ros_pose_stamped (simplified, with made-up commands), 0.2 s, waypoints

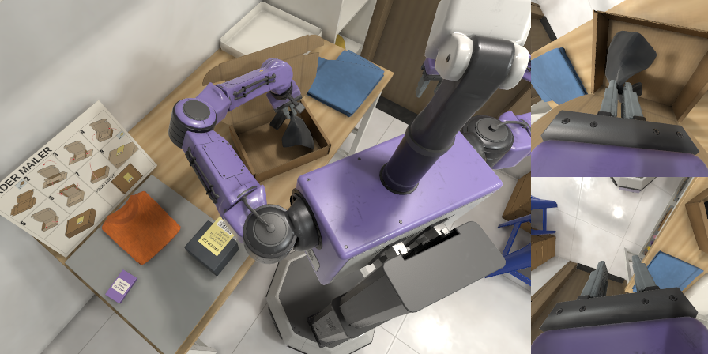R 340 -405 1048, 0 0 -100, 44 90 0, 45. L 515 -30 942, 1 -26 -96, -1 96 -26, 13. Base. Camera -114 325 1867, 42 -18 -89, -40 -91 -1
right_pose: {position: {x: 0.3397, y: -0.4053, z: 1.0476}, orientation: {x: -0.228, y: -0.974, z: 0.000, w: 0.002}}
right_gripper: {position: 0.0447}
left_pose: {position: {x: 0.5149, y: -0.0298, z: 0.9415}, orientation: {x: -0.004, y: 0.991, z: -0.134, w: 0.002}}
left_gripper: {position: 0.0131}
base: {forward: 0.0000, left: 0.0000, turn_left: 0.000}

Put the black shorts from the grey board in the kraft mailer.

right_pose: {position: {x: 0.3394, y: -0.4039, z: 1.0482}, orientation: {x: -0.228, y: -0.974, z: 0.001, w: 0.002}}
left_pose: {position: {x: 0.5144, y: 0.0081, z: 0.9138}, orientation: {x: -0.004, y: 0.978, z: -0.209, w: 0.002}}
left_gripper: {position: 0.0067}
base: {forward: 0.0001, left: 0.0000, turn_left: 0.000}
